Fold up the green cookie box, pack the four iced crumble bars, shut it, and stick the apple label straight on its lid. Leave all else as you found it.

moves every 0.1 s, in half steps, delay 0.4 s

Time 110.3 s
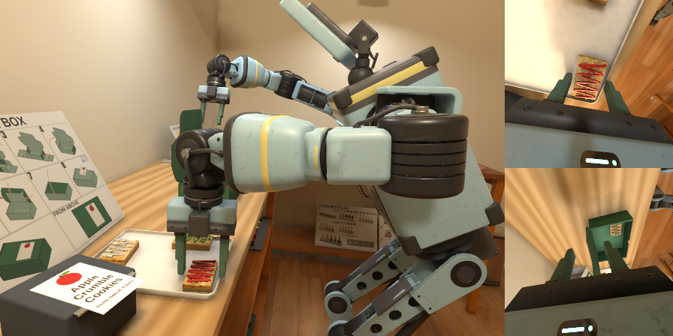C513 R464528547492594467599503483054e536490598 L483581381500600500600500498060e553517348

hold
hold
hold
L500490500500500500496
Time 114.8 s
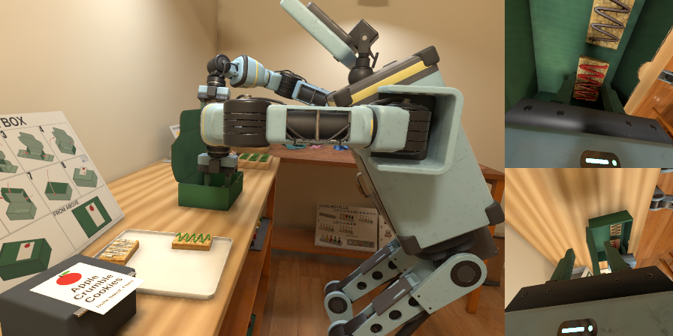C513 R464528547492594467599503483054e536490598 L478581488500600500599500484047e499516414

L500496500
L500490500
L500474500
L501454498
L499424497
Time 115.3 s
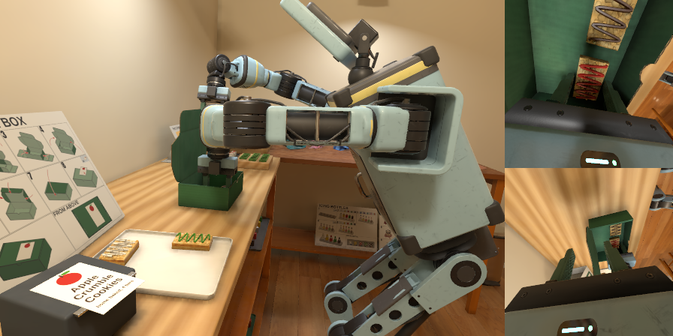C513 R464528547492594467599503483054e536490598 L478581488500600500599500485054e499517414

L499404488e504448491
L495416458e511450463
L490444422
L486474397
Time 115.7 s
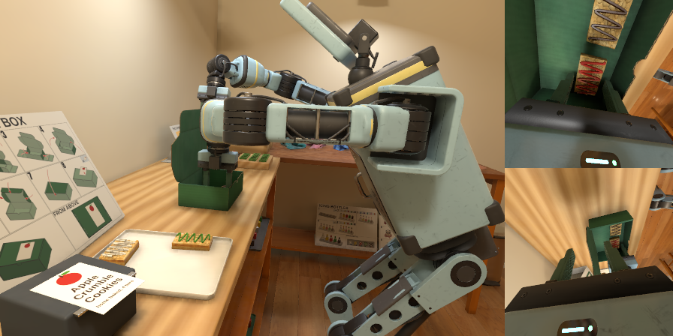C513 R464528547492594467599503483054e536490598 L478576488500600500599500485054e499514414

L485490389502500501508
L488502388503498499500
L488502388504494500511e547504405
L492502390507492499500
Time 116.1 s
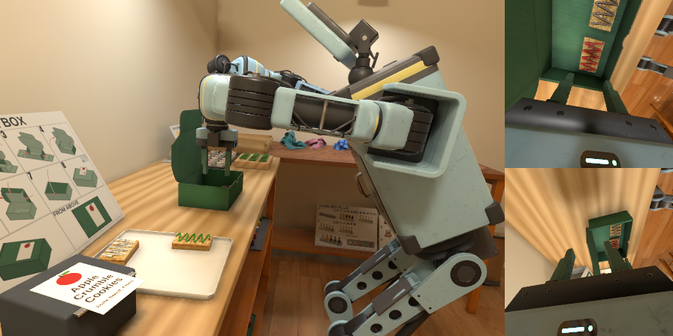C513 R464528547492594467599503483054e536490598 L477559479500600500599500485054e502506406

L496502390509492500510
L501504390510492498500
L503504389510490498510
L502506391509490500500e570510431
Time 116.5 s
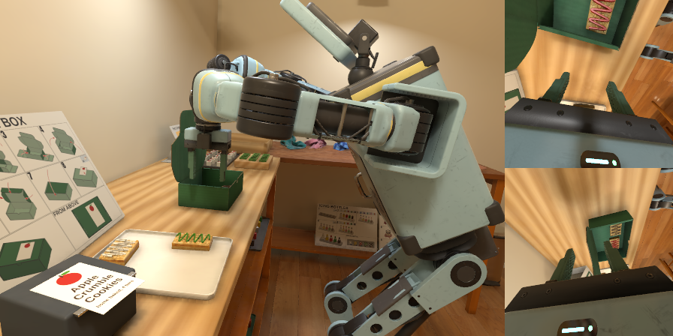C513 R464528547492594467599503483054e536490598 L474558455500600503599500487072e510507385

L502516395509490500500e567510441
L501548423509490500500e553520458
L500574453509492500500e534526474
L500554480
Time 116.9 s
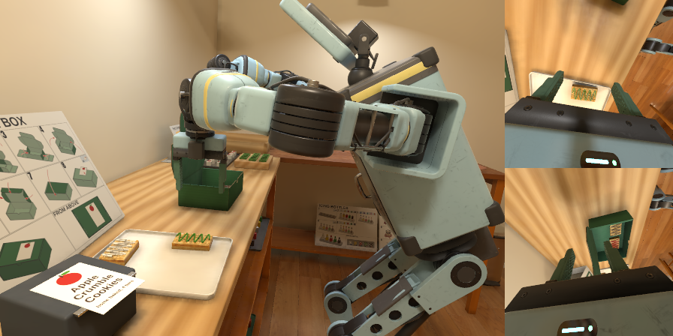C513 R464528547491594467599503483054e536490598 L473558431500599510600500494092e523510367

L501522494501498498500
hold
hold
hold
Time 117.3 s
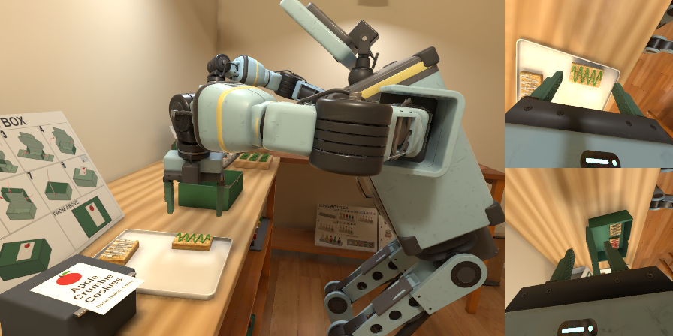C513 R464528546491594467599503483054e536490598 L474568415499599517600501500092e535514357

L498526499
L497552496500502500500
L499554497
L500542500
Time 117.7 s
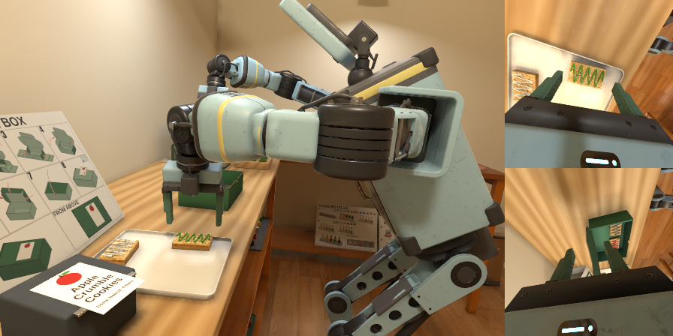C513 R464528547492594467599503483054e536491598 L474570414500598517600500501092e535515357

L500528500
L500516500500500500485
L500508500
hold
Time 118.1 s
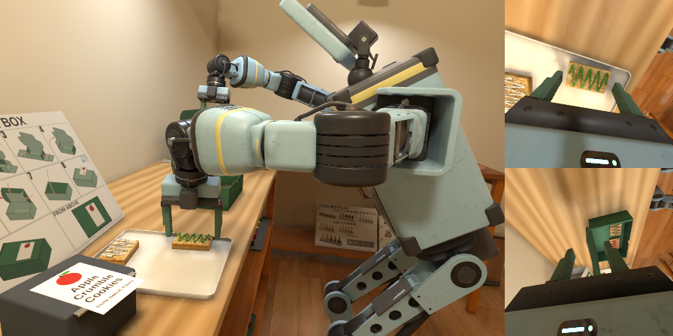C513 R464528547492594467599503483054e536491598 L473578413500598517600499500092e535517357

hold
L500500500
L500490500500500500497
L500472500
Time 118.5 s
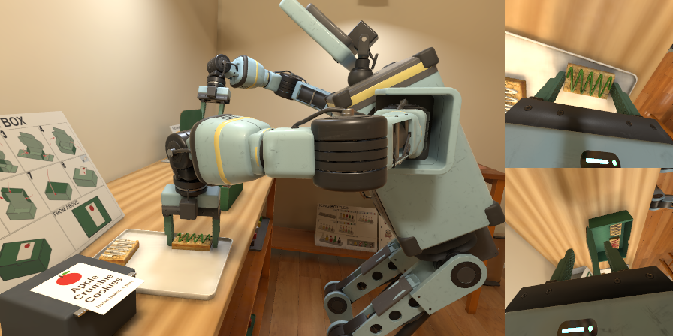C513 R464528547492594467599503483054e536491598 L473583413500598518600500500080e534519358

L500438500
L501408507500496500500
L498402528500474500500e494466504
L498418552500448500500
L496450580500436500500
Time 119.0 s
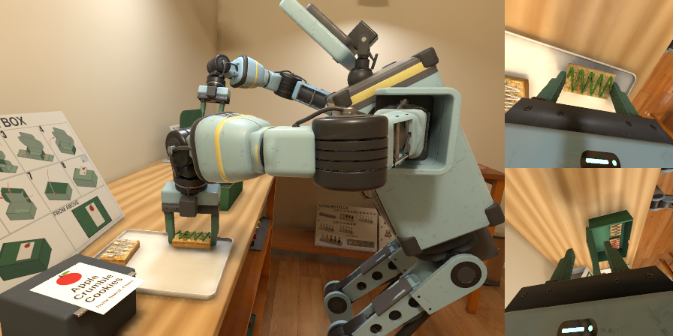C513 R464528547492594467599503483054e536491598 L473580413500598517600500500079e535518357

L496478599500434500500
L495492606500434500500
L497494607500432500500e438484562
L497496607500432500500e436478572
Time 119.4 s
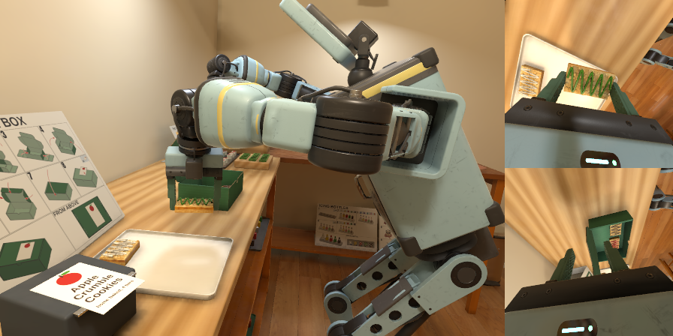C513 R464528547492594467599503483054e536491598 L473561419496598517598500520079e533512359

L496500608500434500500
L495504606500434500500
L492502607502434501500
L492506607502440501500
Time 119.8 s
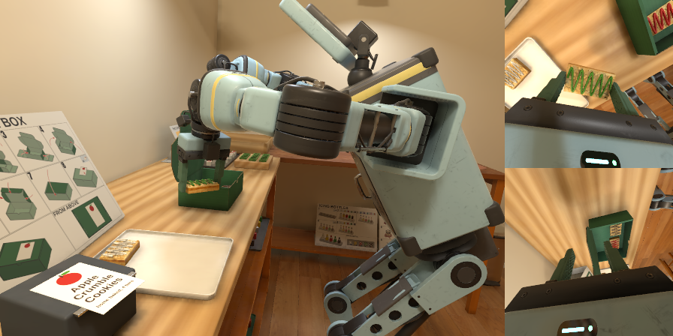C513 R464528547492594467599503483054e536491598 L472558441489598513577500564079e521509369

L490506606500450500500e458490604
L490506606500470500500e467490604
L491506609e475498601
L494508608e482504600
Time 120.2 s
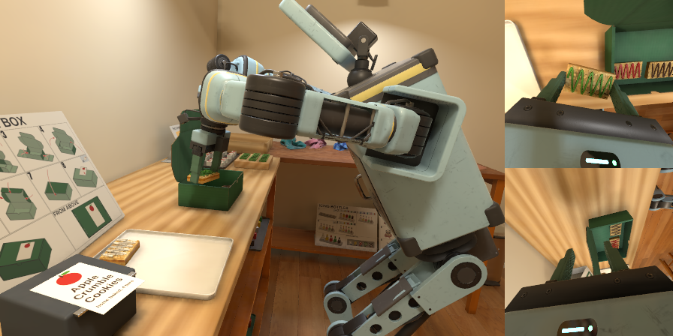C513 R464528547492594467599503483054e536491598 L471558464484598506538500592079e508506388

L494506608e489504605
L491506609e496504608
L493508600e503510598
L495504564e505504560
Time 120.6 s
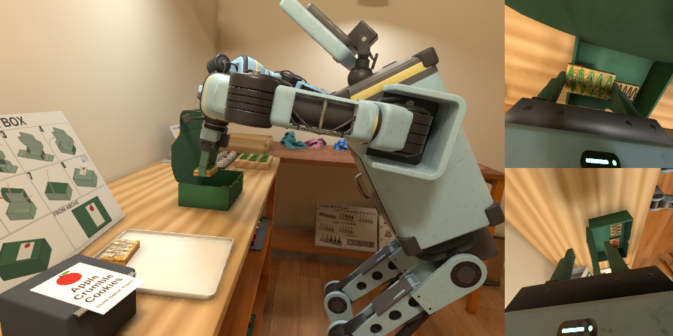C513 R464528547492594467599503483054e536491598 L469560487483599502515501599079e500505411

hold
L498500499
hold
hold
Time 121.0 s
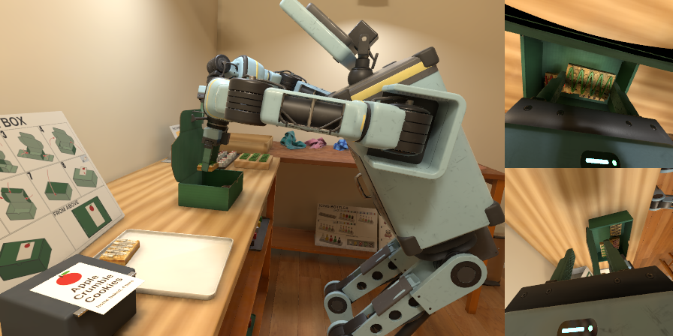C513 R464528547492594467599503483054e536490598 L468561510483599502515501599079e499506434

hold
L500534500
L502566501
L504578502
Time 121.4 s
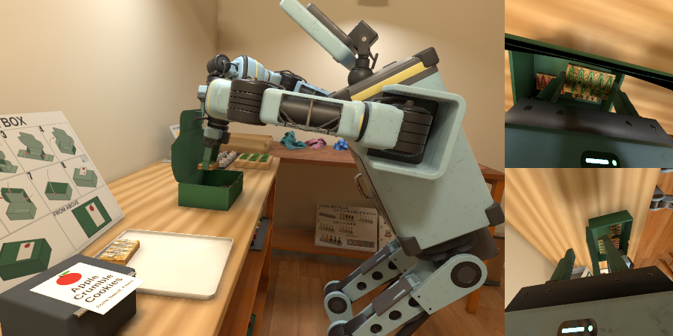C513 R464528546492594467599503483054e536491598 L468561513483598502515500599079e500506437

L501566503
L500552504
L501538507e502516505
L502526505e501508507
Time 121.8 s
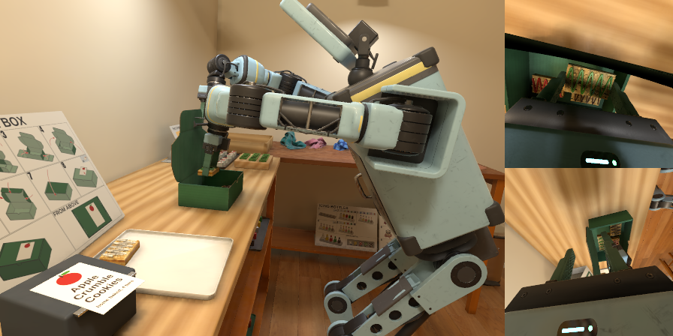C513 R464528547492594467599503483054e536491598 L468568513483598502515500599079e499510437

L501518503500500500505
L500510500
L499504497
L499496497
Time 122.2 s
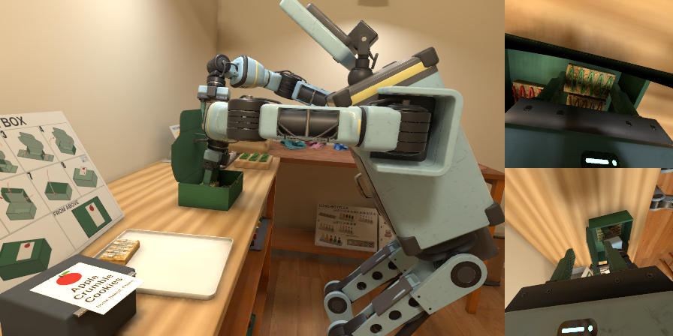C513 R464528547492594467599503483054e536491598 L468580514483598503515500599079e499516439

L500490500
L500474500
L500454500
L499426497
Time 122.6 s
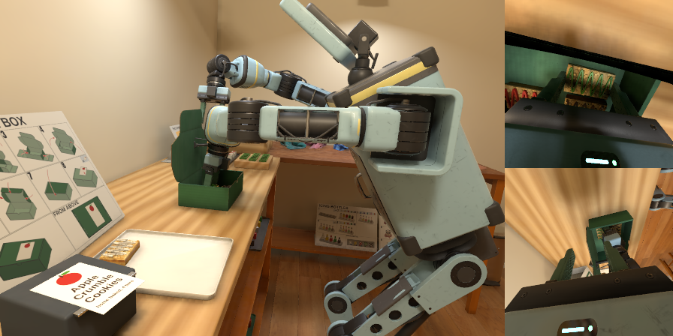C513 R464528547492594467599503483054e536490598 L468583514483598502515500599079e499518439

L501408494e502446492
L503410470
L505428443
L506462417
